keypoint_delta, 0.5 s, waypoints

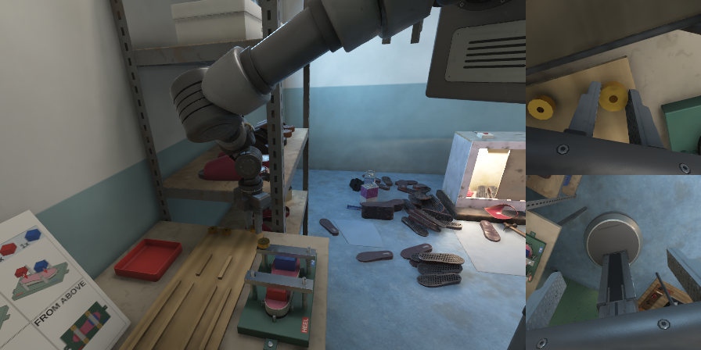R 382 -49 799, 0 100 0, 88 0 48, 110. L -52 443 662, -1 100 1, 71 1 -70, 28. Base. Camera 488, -2 38 92, 100 6 0

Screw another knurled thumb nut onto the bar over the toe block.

R500500500 L546410443502499521497499480 B500500500
